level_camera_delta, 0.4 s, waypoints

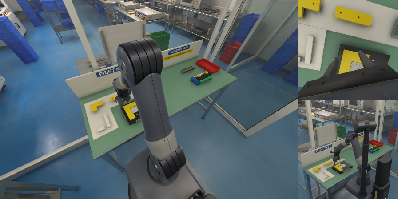R -177 606 488, -11 98 19, 49 -11 86, 63. Base. Camera 692, 0 76 65, 100 0 0

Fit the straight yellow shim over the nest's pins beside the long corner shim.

R460500560522435492500 B500499500
